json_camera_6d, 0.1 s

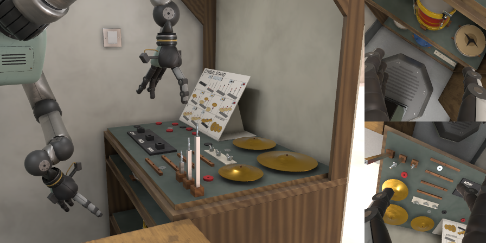R -44 -76 1050, 0 97 24, -76 -16 63, 109, tips 0 -65 145, 23 99 133, 0 62 147, -23 99 133. L -328 286 1169, 39 70 59, 79 7 -61, 126, tips 0 76 145, 23 -74 147, 0 -74 147, -23 -74 147. Base. Camera 1254, -1 -97 -24
{"right": {"position": [-0.044, -0.076, 1.050], "rotation": [-0.647, 0.187, -0.739, -0.762, -0.155, 0.628], "gripper": 0.109, "thumb": [0.000, -0.065, 0.145], "index": [0.023, 0.099, 0.133], "middle": [0.000, 0.062, 0.147], "ring": [-0.023, 0.099, 0.133]}, "left": {"position": [-0.328, 0.286, 1.169], "rotation": [0.475, -0.706, 0.525, 0.787, 0.074, -0.612], "gripper": 0.126, "thumb": [0.000, 0.076, 0.145], "index": [0.023, -0.074, 0.147], "middle": [0.000, -0.074, 0.147], "ring": [-0.023, -0.074, 0.147]}, "base": [0.000, 0.000, 0.000]}

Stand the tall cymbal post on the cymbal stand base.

{"right": {"position": [-0.038, -0.072, 1.042], "rotation": [-0.592, 0.201, -0.780, -0.806, -0.137, 0.576], "gripper": 0.102, "thumb": [0.000, -0.061, 0.145], "index": [0.023, 0.102, 0.129], "middle": [0.000, 0.058, 0.147], "ring": [-0.023, 0.102, 0.129]}, "left": {"position": [-0.328, 0.286, 1.169], "rotation": [0.475, -0.706, 0.525, 0.787, 0.074, -0.612], "gripper": 0.126, "thumb": [0.000, 0.076, 0.145], "index": [0.023, -0.074, 0.147], "middle": [0.000, -0.074, 0.147], "ring": [-0.023, -0.074, 0.147]}, "base": [0.000, 0.000, 0.000]}
